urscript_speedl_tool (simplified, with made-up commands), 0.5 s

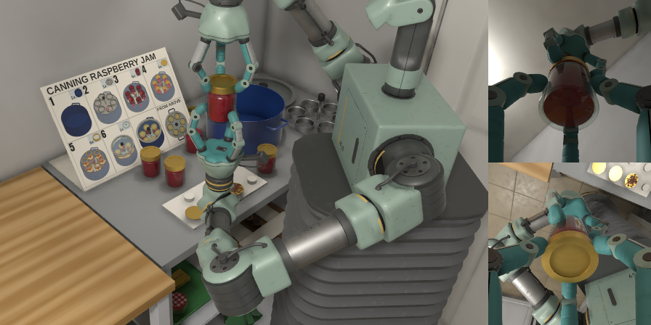R -15 439 868, 0 100 0, 80 0 60, 52, tips 0 -34 146, 30 17 146, -29 16 146. L -14 503 869, 0 -100 0, 40 0 92, 52, tips 0 32 146, 29 -17 146, -32 -17 146. Base. Camera 926, 3 58 81, 100 -6 0

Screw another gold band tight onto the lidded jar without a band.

right: speedl(in_tool([-0.002, 0.000, 0.001, -0.01, 0.01, 1.96]), a=5)
right: rq_move(189)
right: set_thumb([0.000, 0.000, 0.000])
right: set_index([0.000, 0.000, 0.000])
right: set_middle([0.000, 0.000, 0.000])
left: speedl(in_tool([0.000, 0.000, 0.000, 0.00, 0.00, 0.00]), a=5)
left: rq_move(188)
left: set_thumb([0.000, 0.000, 0.000])
left: set_index([0.000, 0.000, 0.000])
left: set_middle([0.002, -0.002, 0.001])
set_base([0.000, 0.000, 0.000])
